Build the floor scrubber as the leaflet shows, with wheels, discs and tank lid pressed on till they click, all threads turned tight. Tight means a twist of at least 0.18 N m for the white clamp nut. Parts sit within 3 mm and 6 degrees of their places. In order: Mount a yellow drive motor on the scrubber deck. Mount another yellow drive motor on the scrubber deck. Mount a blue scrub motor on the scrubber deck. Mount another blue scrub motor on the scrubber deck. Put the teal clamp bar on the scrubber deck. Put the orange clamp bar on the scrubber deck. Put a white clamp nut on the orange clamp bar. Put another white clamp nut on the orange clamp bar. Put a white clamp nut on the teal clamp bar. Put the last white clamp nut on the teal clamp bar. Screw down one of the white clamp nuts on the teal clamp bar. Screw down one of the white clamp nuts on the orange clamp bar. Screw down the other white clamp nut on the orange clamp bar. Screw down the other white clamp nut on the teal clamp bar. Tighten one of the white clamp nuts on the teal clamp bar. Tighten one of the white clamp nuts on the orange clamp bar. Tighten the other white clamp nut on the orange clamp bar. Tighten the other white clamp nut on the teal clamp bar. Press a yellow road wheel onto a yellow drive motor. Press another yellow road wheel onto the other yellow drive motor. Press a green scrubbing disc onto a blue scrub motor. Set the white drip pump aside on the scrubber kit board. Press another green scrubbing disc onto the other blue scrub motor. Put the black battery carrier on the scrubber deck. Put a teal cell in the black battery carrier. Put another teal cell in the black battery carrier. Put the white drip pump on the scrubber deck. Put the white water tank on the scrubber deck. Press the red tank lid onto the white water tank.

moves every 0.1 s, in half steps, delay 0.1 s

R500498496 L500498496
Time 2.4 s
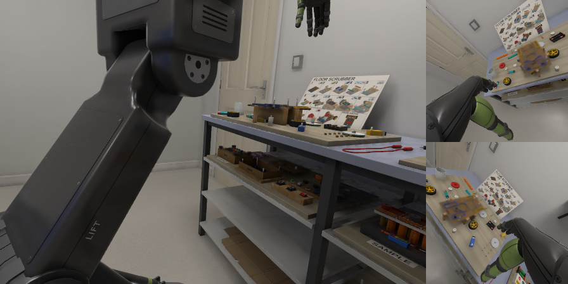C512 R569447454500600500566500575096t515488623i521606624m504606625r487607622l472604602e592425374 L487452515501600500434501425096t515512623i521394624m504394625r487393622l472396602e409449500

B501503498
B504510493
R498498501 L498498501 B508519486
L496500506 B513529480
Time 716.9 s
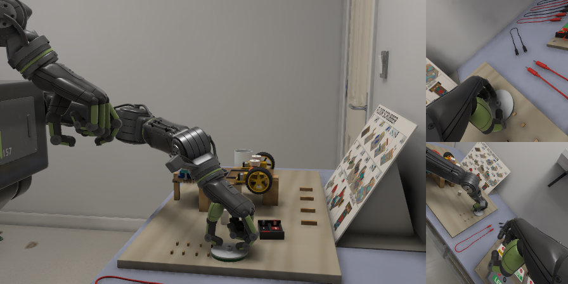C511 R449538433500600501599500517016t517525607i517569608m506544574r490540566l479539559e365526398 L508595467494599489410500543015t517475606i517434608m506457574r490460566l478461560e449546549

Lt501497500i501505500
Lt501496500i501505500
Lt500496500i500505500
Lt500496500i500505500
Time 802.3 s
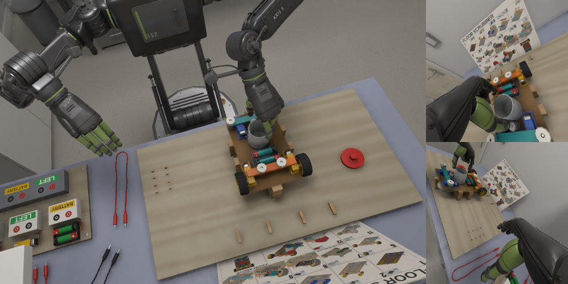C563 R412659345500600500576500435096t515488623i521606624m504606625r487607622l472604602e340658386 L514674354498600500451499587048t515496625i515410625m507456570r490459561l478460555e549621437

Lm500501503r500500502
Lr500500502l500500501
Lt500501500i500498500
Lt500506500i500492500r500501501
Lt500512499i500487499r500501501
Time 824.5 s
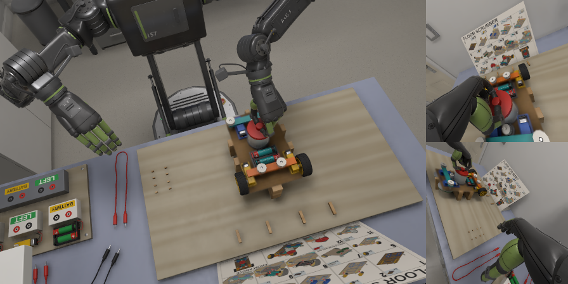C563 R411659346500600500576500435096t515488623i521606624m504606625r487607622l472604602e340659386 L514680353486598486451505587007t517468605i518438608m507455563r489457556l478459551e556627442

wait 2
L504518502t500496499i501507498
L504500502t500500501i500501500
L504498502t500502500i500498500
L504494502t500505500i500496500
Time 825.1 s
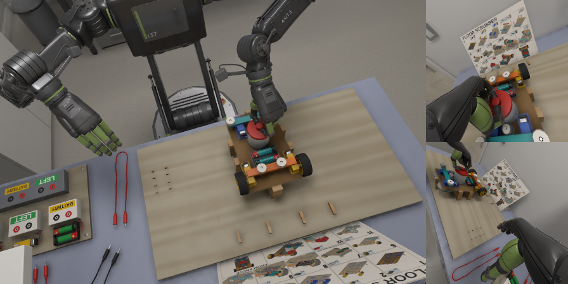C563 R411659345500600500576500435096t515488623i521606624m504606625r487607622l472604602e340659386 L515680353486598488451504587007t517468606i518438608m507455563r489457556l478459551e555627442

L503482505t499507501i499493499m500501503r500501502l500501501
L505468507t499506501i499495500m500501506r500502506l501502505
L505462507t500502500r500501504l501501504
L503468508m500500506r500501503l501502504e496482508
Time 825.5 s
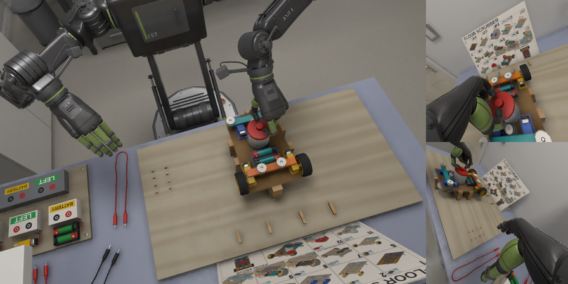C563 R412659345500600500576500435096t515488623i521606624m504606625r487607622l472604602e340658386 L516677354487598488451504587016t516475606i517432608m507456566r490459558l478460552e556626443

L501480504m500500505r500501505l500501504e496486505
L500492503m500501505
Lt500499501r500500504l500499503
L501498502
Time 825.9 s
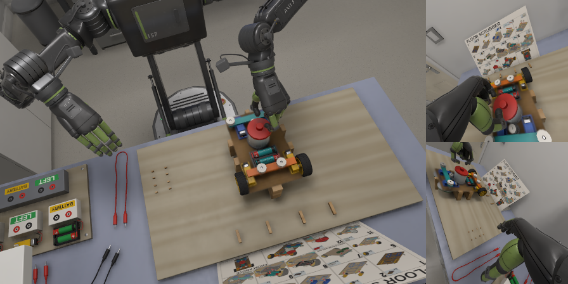C563 R412659345500600500576500435096t515488623i521606624m504606625r487607622l472604602e340658386 L516673354486598488451504587016t517475606i517431608m507456573r490460564l478461558e555624445

L502494503t499506500i499494499l501500501
L514476510500508497500t498514507i498484510
L529458516500520497500t499519515i498474518
L553464531501536494500t499527516i499473514
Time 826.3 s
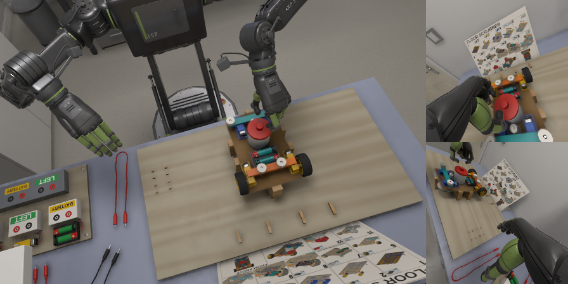C563 R412659345500600500576500435096t515488623i521606624m504606625r487607622l472604602e340658386 L517671355487598489453504588025t516481608i516424611m507457574r490460566l479461560e556624446

L576480542501552492500t500523509i501484504
L587490547503558490500t500515501i501492499
L587494547502560489500t500506499
L582494547502560489500
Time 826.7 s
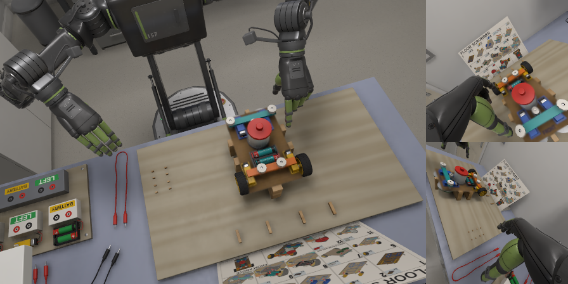C563 R412659345500600500576500435096t515488623i521606624m504606625r487607622l472604602e340658386 L532666363490599494485504599067t516509624i515397624m507457574r490460566l479461560e564631459

L582494547502560489500e514524537
L578494545502556489500t500501500
L573494541502554489500
L557496533501544492500
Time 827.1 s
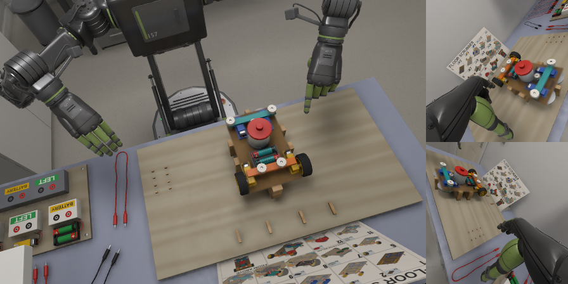C563 R412659345500600500576500435096t515488623i521606624m504606625r487607622l472604602e340658386 L550665372496600498528503596071t515512623i515394624m507457574r490460566l479461560e568637468

L541496523501530494500
L519498513500516497500
L505498507
hold
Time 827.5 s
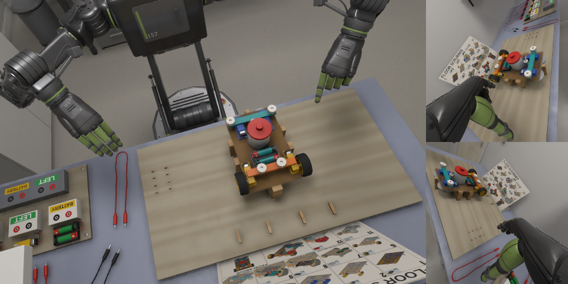C563 R412659345500600500576500435096t515488623i521606624m504606625r487607622l472604602e340658386 L560665377499600499550501586072t515513623i515395624m507457574r490460566l479461560e568639468

hold
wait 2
L497496500
L497496500502500499500
hold
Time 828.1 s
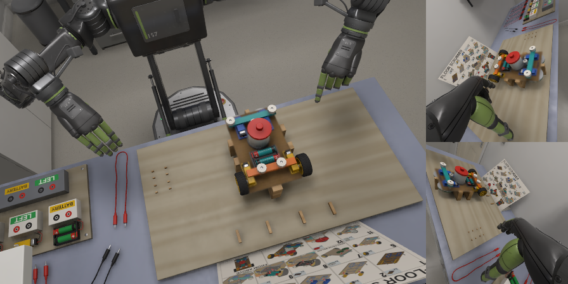C563 R412659345500600500576500435096t515488623i521606624m504606625r487607622l472604602e340658386 L560664377500600500550500586072t515512623i515395624m507457574r490460566l479461560e568639468

hold
L497498502
hold
hold
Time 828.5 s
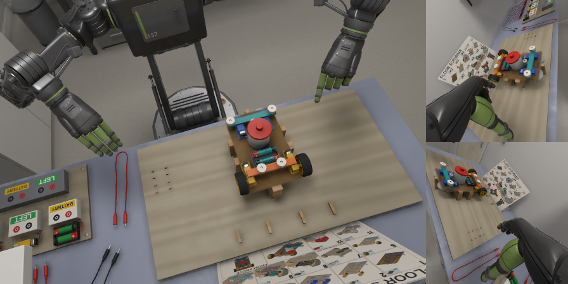C563 R412659345500600500576500435096t515488623i521606624m504606625r487607622l472604602e340658386 L560665377500600500550500586072t515512623i515395624m507457574r490460566l479461560e568638467

hold
hold
hold
hold
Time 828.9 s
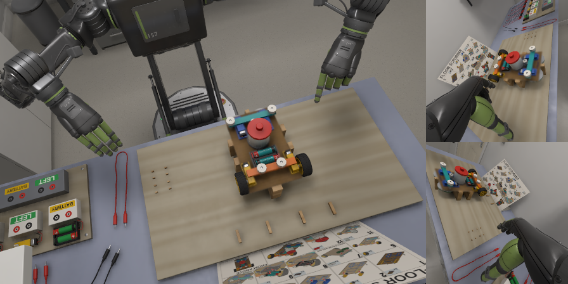C563 R412659345500600500576500435096t515488623i521606624m504606625r487607622l472604602e340658386 L560665377500600500550500586072t515512623i515395624m507457574r490460566l479461560e568638467

done
